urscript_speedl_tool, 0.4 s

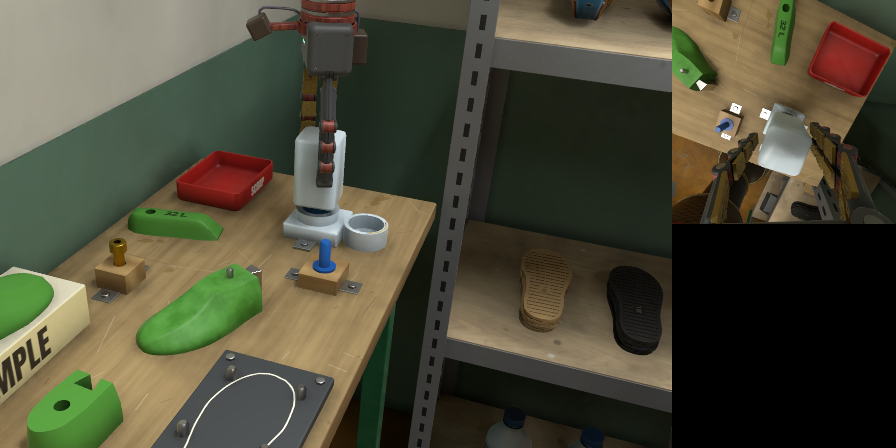R 0 359 842, 0 100 0, -12 0 99, 82. Camera 465, 3 47 88, 100 -6 0

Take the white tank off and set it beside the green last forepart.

speedl(in_tool([0.000, 0.001, 0.001, 0.01, 0.00, 0.73]), a=5)
rq_move(97)
